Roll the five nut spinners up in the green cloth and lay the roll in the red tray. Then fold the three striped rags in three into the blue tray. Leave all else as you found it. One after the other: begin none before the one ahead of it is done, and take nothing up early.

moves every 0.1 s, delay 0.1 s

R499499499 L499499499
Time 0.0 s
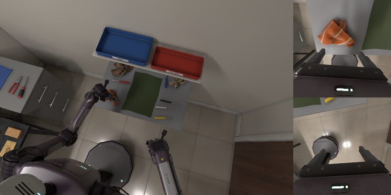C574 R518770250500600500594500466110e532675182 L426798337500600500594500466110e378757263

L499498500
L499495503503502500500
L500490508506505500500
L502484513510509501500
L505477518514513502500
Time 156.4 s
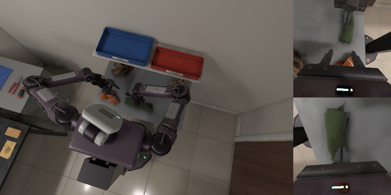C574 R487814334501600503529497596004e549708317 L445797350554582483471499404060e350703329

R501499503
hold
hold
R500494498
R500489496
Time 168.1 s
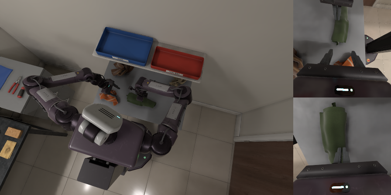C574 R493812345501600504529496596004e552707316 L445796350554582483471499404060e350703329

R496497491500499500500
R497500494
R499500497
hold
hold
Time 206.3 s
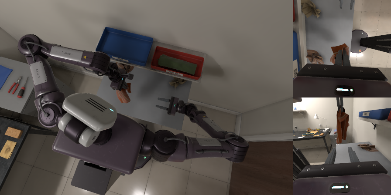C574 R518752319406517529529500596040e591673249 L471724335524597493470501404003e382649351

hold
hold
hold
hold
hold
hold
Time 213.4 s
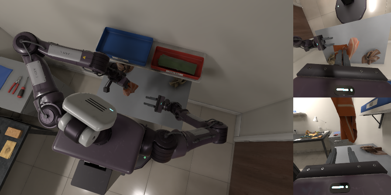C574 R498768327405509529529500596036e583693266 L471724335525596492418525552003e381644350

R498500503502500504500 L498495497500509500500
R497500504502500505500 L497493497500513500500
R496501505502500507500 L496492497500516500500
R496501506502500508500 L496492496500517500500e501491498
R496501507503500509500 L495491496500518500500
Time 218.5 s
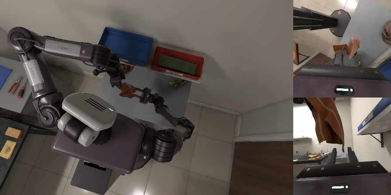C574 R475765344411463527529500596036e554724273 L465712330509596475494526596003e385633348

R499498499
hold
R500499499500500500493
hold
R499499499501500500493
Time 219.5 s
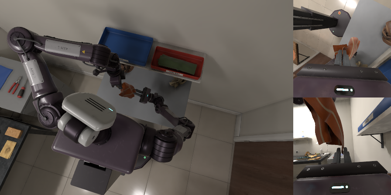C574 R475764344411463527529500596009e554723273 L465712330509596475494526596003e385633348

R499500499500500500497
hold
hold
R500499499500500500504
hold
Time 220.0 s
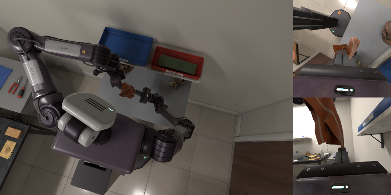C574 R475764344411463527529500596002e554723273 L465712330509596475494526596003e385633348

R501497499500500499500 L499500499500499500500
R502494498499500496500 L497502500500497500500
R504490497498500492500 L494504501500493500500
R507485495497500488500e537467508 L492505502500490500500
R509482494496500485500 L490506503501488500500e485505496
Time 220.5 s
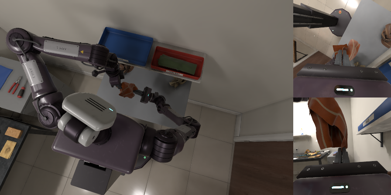C574 R476761344408471528529500596002e560719273 L464713331510596476487526596003e383635347

R510481494495500484500 L490507503501487500500e484506496
R510480493495499484500 L490507503500487499500e484507495
R511480493495499484500 L490507503500486500500
R510480493495500484500 L489506503500486500500
R509480494495500484500 L489507503500487500500
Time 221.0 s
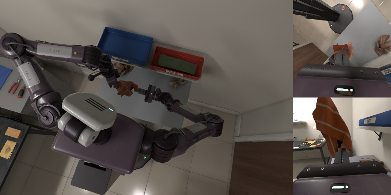C574 R482751341404502529529500596002e580694274 L458717333516596479463525589003e374638345

R508480494495499484500 L489507504501487500500
R506481494495499483500 L489507504501486500500
R504481495496499483500 L489507503500486500500
R503480495496499484500 L489507504500486500500
R502480495495500484500 L489507504500486500500
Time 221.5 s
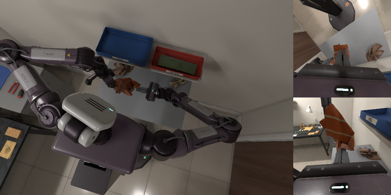C574 R486740338410534527529500596002e588676267 L453721336521596484441525577003e365643341

R500481495495500484500 L490507503500487500500
R499481496495500484500 L490507504501487500500
R500480496495500484500 L489507504501486500500
R500480495495499483500e496477516 L489507504500486500500
R499480495495499483500 L489507504500487500500
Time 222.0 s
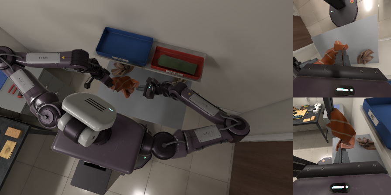C574 R487730336425562523529500596002e590665267 L447726339525596491423525559003e358648336

R499480495495500484500 L489507504500487500500
R500480495495500484500 L489507503500487500500
R501480495495500484500 L490507503500487500500
R501481495495500485500 L490507503500487500500
R500484496496500487500 L492505503500489500500e493501493
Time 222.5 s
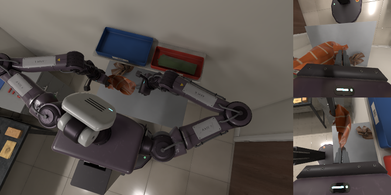C574 R487719334448584516529500596002e585652279 L441730341526596497411526538003e352652331

R500487497497500490500 L494504502500492500500
R501492497498500494500 L496502501501495501500
R501496498
L501499498500499500500
hold
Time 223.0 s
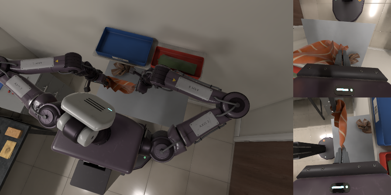C574 R487714333459591513530500596002e580643287 L439732343526597500407525528003e350653328

hold
hold
hold
hold
hold
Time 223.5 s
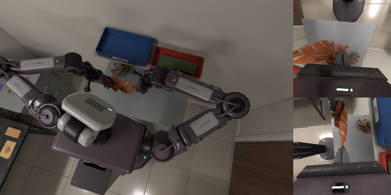C574 R487714333459590513529500596002e580643287 L439732342526596500407525527003e349653328

hold
hold
hold
hold
hold
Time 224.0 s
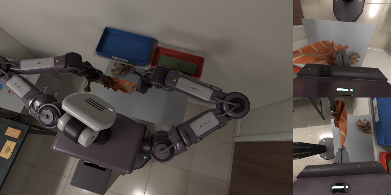C574 R487714333459590513529500596002e580643287 L439732342526596500407525527003e349653328

hold
hold
hold
hold
hold
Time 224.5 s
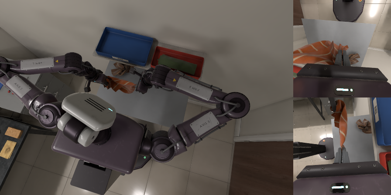C574 R487714333459590513529500596002e580643287 L439732342526596500407525527003e349653328

hold
hold
hold
L500499499500500500535
hold
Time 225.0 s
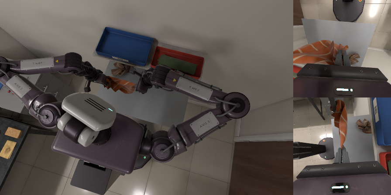C574 R487714333459590513529500596002e580643287 L439732342526596500407525527003e349653328

hold
hold
hold
hold
hold
hold
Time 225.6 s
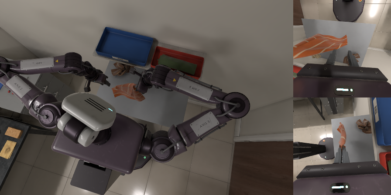C574 R487714333459590513529500596002e580643287 L439732343526596500407525527038e349653328

hold
hold
hold
hold
hold
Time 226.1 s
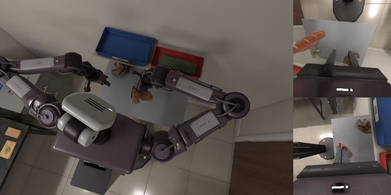C574 R487714333459590513529500596002e580643287 L439732343526596500407525527038e349653328

L499500499498499499500
L498500500495497498500
L496500501492495497500
L495500501489494495500
L494500502487493494500
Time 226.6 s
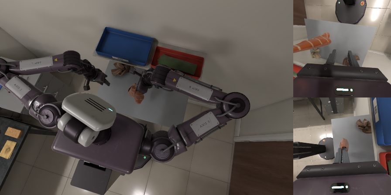C574 R487714333459590513529500596002e580643287 L438732343529595494407530521038e348655326

L493500502486492495500
L493500502487492495500
L494500502487492495500
L494500502486492495500
L495499502486492494500
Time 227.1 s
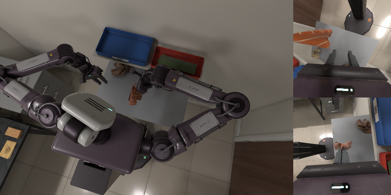C574 R487714333459590513529500596002e580643287 L434732345541588476409542499038e344658321

L495499502487492494500
L494499503487492495500
L494499503486492495500
L495500503486492495500
L496501502487492494500
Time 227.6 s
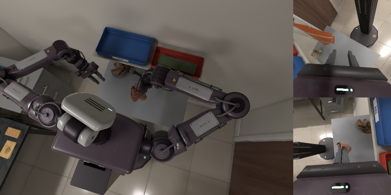C574 R487714333459590513529500596002e580643286 L431732347555574461416547473038e343660319

L498502501487492494500
L499504500487492495500
L500506500487493495500
L502508499486493495500
L504510499486492494500
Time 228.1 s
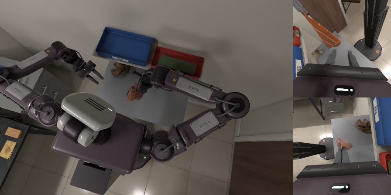C574 R487714333459590513529500596002e580643287 L429734348568557453427546449038e343662320

L505511498487491494500
L506512498487492495500
L507513498487492495500
L507513497487492494500
L506513497487492494500
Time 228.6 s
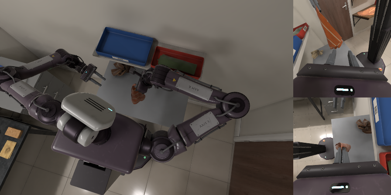C574 R487714333459590513529500596002e580643286 L432741348580536452441536428038e345667323

L507514498487492495500
L507514499486491495500
L506513499486491495500
L506513498487492495500
L506514499487492494500
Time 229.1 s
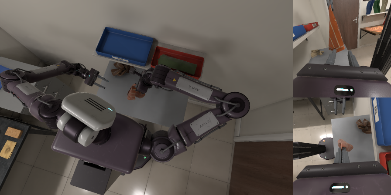C574 R487714333459590513529500596002e580643286 L435749348590515458456520412038e347675323

L506513499487492495500
L506512499488492496500
L504509499491494496500
L503506499494496497500
L502503499497497499500
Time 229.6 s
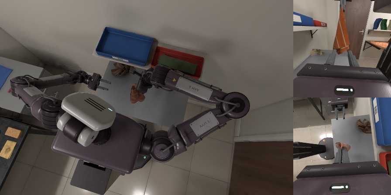C574 R487714333459590513529500596002e580643286 L438756348595499469469502405038e348687320

hold
hold
hold
hold
hold
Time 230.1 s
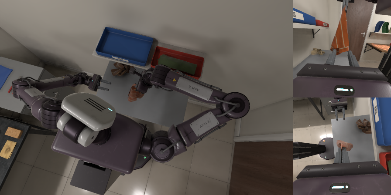C574 R487714333459590513529500596002e580643287 L438757348596497472472500404038e348689319

L502499499
hold
hold
hold
hold
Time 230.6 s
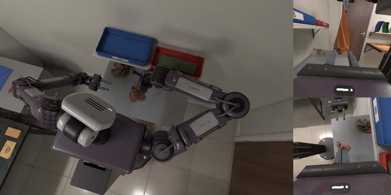C574 R487714333459590513529500596002e580643287 L438757348596497472472500404038e348689319

hold
hold
hold
hold
hold
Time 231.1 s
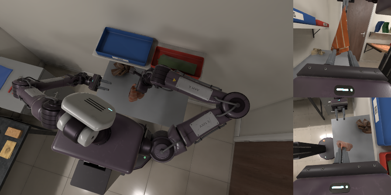C574 R487714333459590513529500596002e580643287 L438757348596497472471500404038e349689319

hold
hold
hold
hold
hold
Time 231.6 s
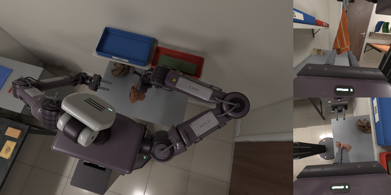C574 R487714333459590513529500596002e580643287 L438757348596497472472500404038e349689319

hold
hold
hold
hold
hold
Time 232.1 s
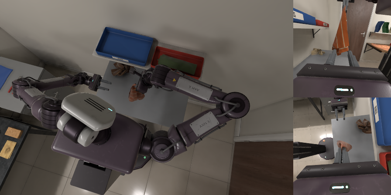C574 R487714333459590513529500596002e580643287 L438757348596497472472500404038e348689319

hold
hold
hold
hold
hold
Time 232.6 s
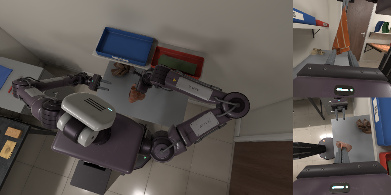C574 R487714333459590513529500596002e580643287 L438757348596497472472500404038e348689319

hold
hold
hold
hold
hold
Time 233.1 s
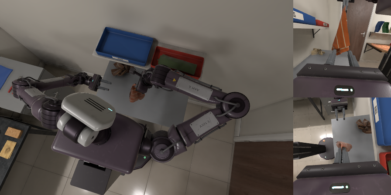C574 R487714333459590513529500596002e580643287 L438757348596497472472500404038e348689319

hold
hold
hold
hold
hold
